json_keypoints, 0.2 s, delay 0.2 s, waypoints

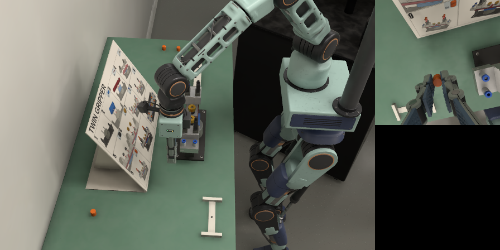R 448 337 150, 0 1 -100, 1 -100 -1, 15. Base. Camera 360 1154 1144, 4 -69 -73, -100 -7 1
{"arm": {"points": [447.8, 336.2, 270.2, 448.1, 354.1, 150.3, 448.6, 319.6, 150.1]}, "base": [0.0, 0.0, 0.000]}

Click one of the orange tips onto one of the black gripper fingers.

{"arm": {"points": [430.5, 256.2, 329.3, 431.3, 270.0, 209.3, 431.7, 242.1, 209.3]}, "base": [-0.2, -0.2, 0.000]}
